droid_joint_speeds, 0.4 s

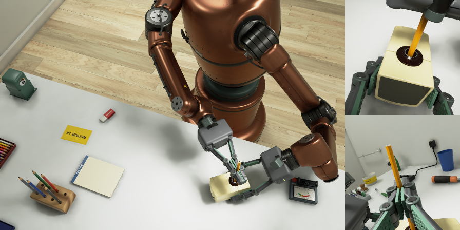R joints 116 -18 -76 45 -129 -7 46, 403 638 142, -1 100 0, 100 1 -5, 0. L joints -18 38 70 109 -86 80 -41, 397 620 25, 82 -14 -55, -17 -98 -1, 65. Torso joints 176. Camera 699 876 993, -20 -51 -84, -91 41 -2

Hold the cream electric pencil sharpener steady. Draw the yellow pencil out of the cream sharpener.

[-0.05, 0.00, 0.05, 0.02, 0.00, 0.03, -0.07, 1.00, 0.00, 0.00, 0.00, 0.00, 0.00, 0.00, 0.00, 0.60, 0.000]
